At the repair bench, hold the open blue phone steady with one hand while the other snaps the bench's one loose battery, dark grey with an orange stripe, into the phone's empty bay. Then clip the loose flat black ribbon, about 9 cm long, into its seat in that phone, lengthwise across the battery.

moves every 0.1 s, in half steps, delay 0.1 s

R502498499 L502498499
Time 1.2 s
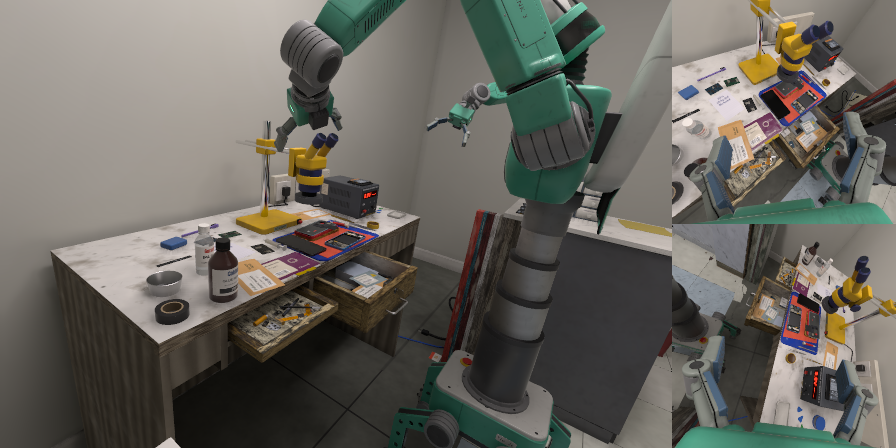C519 R596515553446568450419472551116e706462601 L487517435496563577585462536116e549427418

B501503500
B505511500
B510521500
B514532500
B518541500
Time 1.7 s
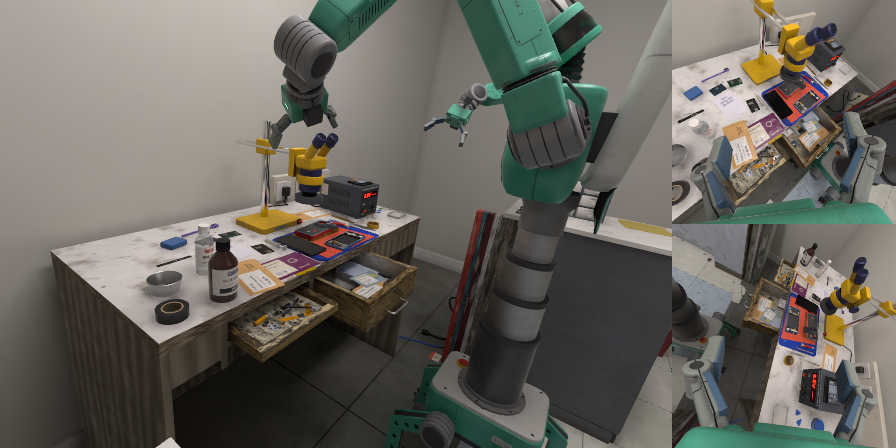C519 R589515550445567450419472552116e697462597 L481516432496564577586463536116e541428413

R493494486 B522549500
B525554500
B527558500
B528560500
L504494502 B527559500
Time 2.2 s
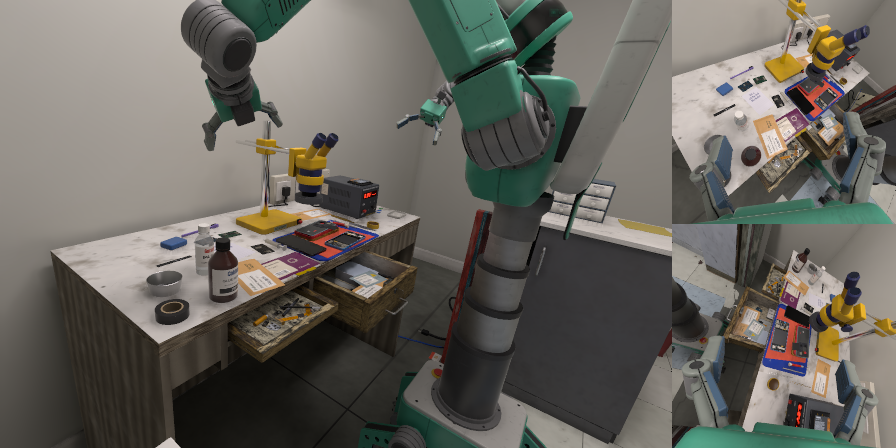C519 R559515532446568450419473551116e669461580 L451517414496563577585462536116e512428397

B526557500
B525554500
B522548500
B519541501
B514532501
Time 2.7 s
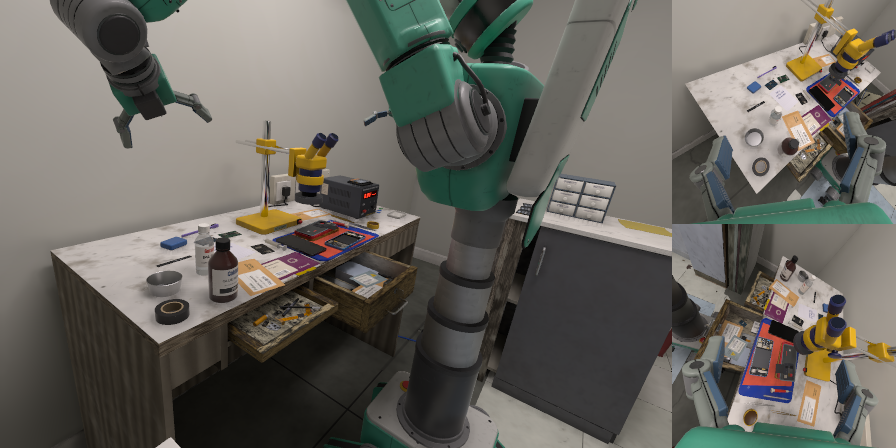C519 R532515517446568451419473551116e644463566 L424517399496563577585462536116e487427383

B510522500
B505511500
hold
hold
hold
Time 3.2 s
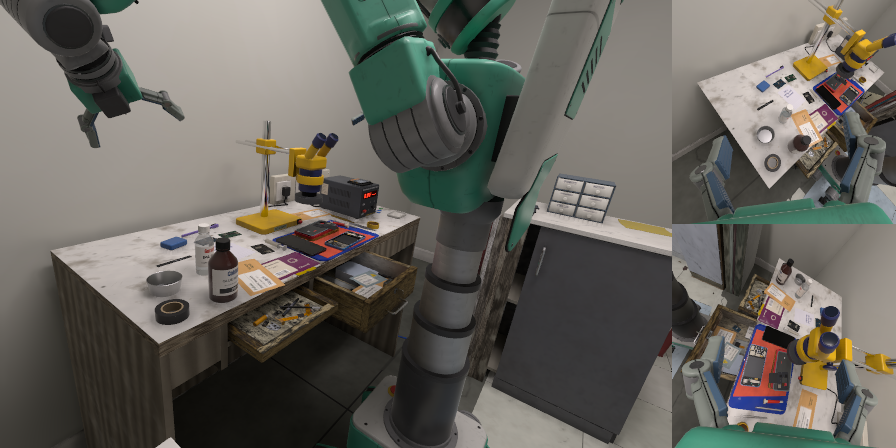C519 R528515514446568450419473551116e639464563 L420517396496564577585462536116e483427381

hold
hold
hold
hold
hold
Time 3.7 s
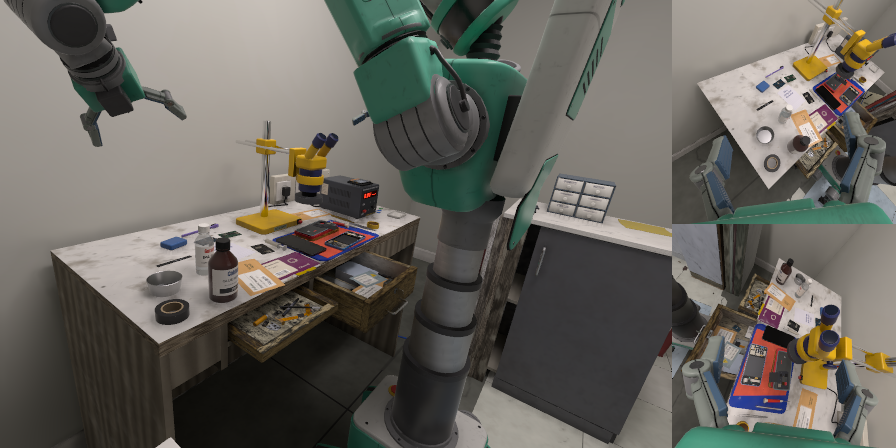C519 R527515514446568450419473551116e637462563 L419517396496563577585462536116e481427379

hold
R503498501 L502500503502498499500
R502504511502500499500 L509514523507488493500
R503510522502502496496 L515532546515476487497
R503520544503502493500 L521548576525462476500
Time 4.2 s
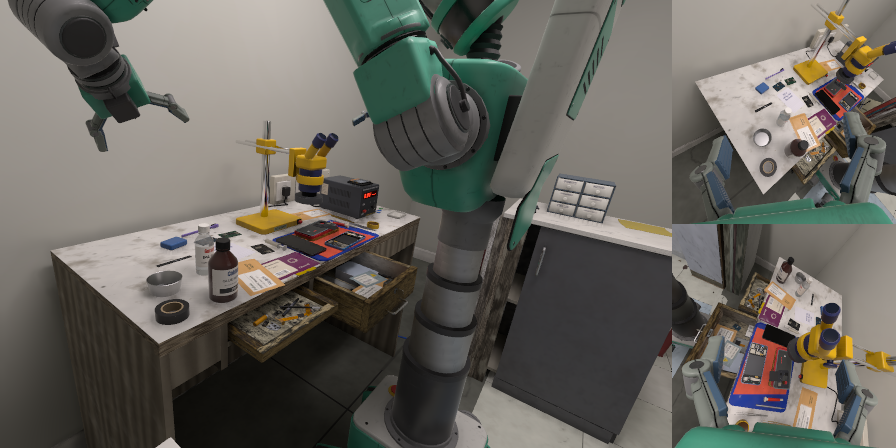C519 R528516516447569451419473551116e638463563 L421521401492559580580456541116e480428380

R504528563505502489492 L524560595532448466496
R505534574506502488500 L525562604539436454500
R506536576506504488496 L529558602545430445500
R505536574506504488500e490514510 L530550589545430438500
R505536574508504487497e485512510 L529542577544432431497
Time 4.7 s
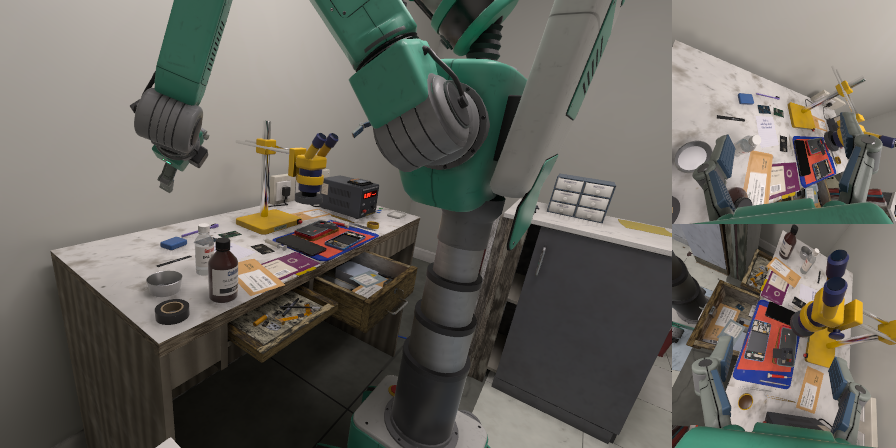C519 R529524534452575455417479552105e638466565 L426535425468540586530418549112e474433382

R504536577508504487500 L529536567544434426500
R503536575508504487496 L531534556543436424500
R505536574506504488500 L533530548543440422500
R505536574506504488497 L533528545544442419500
R504534573508502487500 L534528539544444419500e468534481
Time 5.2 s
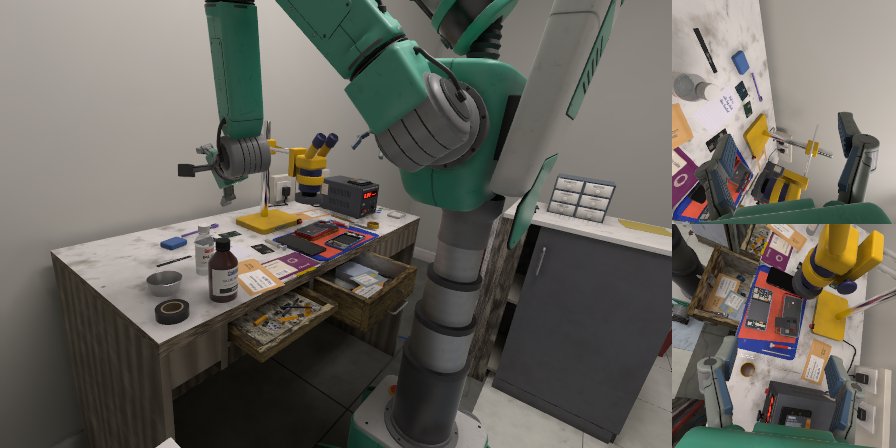C519 R530536557461583461417486554095e633469567 L435546443446540574441419500109e463442382

R502534574508502487496 L537528536542444420496e464540476
R504536573508504487500 L536528531542446420500e462544477
R505536574508504487497 L538526530543446422495e463546482
R505536574508504487500 L539526529543444422500e461552483
R503536575508504487497 L541526528542442420500e461558483
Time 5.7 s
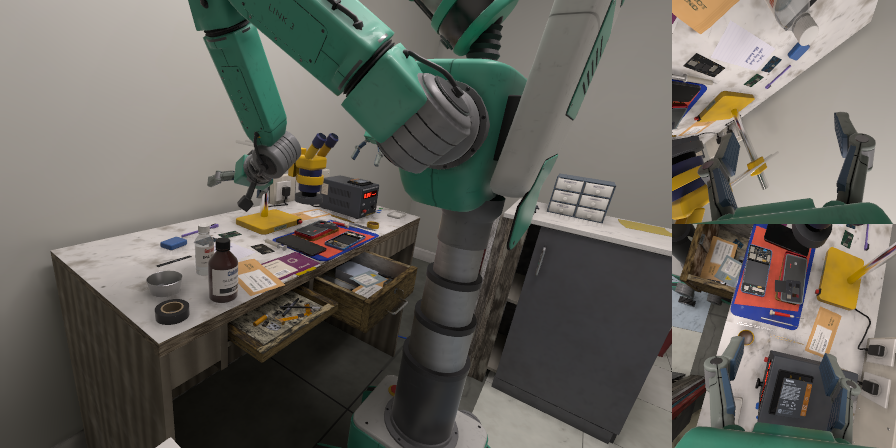C519 R531547578470590467417493555087e623470569 L445554453445555563421489440104e454454376

R502534574508504487500 L541524528542442423500e463562484
R504534573508504487497 L543524527542440423497
R504532570506504488500 L543524527540438424500
R504530565508504490500 L544524528539438422500
R502522549506502491500 L545524527537436423500
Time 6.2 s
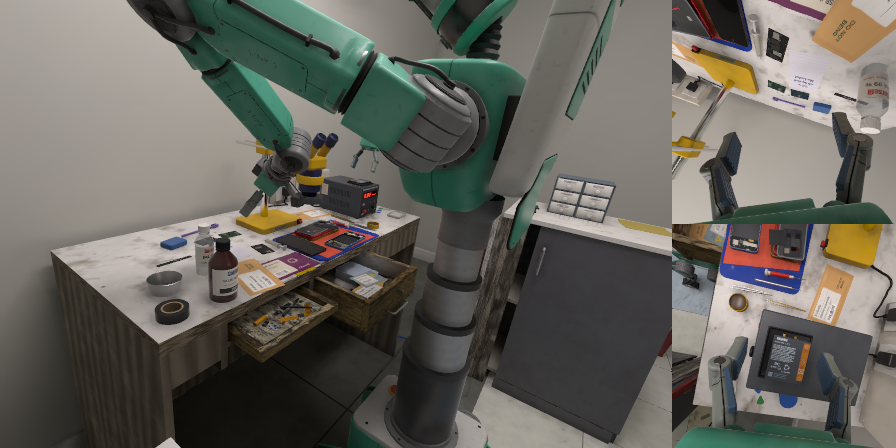C519 R532556596479594472418499558081e613473571 L456561460454568557475552418101e446468374

R502512530 L548526528534436423500
R501502512 L552528530532434422500
Re492510503 L560530534528436420496
L571536543521442418500
R502496496502500499500 L583544550515450417495
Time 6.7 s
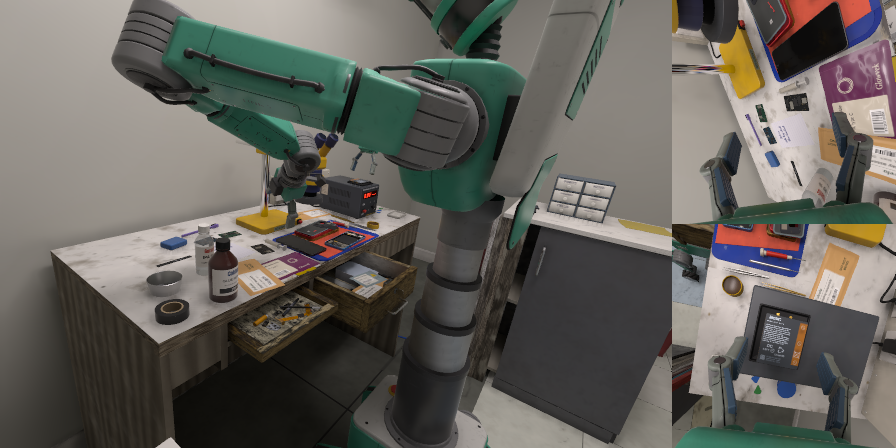C519 R532559602482595474419500558081e608476571 L470569470475579555564557448101e440488375

L590548557511472427500e499588537
L592550560510496440500
L592552560511514453500
L589552558514522461497
L577548552514524468500
